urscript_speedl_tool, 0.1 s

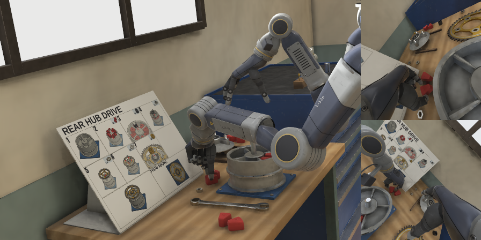R 159 327 1464, 0 100 0, -96 0 30, 96, tips 15 -12 123, 21 106 124, 4 106 125, -13 107 122, -28 104 102. L 20 510 1381, 0 100 0, 17 0 -98, 17, tips 15 -24 124, 15 -70 126, 7 -44 74, -10 -40 66, -21 -39 60. Base. Camera 544, -3 24 97, 99 12 0

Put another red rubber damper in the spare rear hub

speedl(in_tool([0.000, 0.000, 0.000, 0.00, 0.00, 0.00]), a=5) # right
rq_move(0) # right
set_thumb([0.000, 0.000, 0.000]) # right
set_index([0.000, 0.000, 0.000]) # right
set_middle([0.000, 0.000, 0.000]) # right
set_ring([0.000, 0.000, 0.000]) # right
set_little([0.000, 0.000, 0.000]) # right
speedl(in_tool([-0.002, 0.000, 0.031, 0.00, 0.00, 0.00]), a=5) # left
rq_move(209) # left
set_thumb([0.000, 0.000, 0.000]) # left
set_index([0.000, 0.000, 0.000]) # left
set_middle([0.000, 0.000, 0.000]) # left
set_ring([0.000, 0.000, 0.000]) # left
set_little([0.000, 0.000, 0.000]) # left
set_base([0.000, 0.000, 0.00])
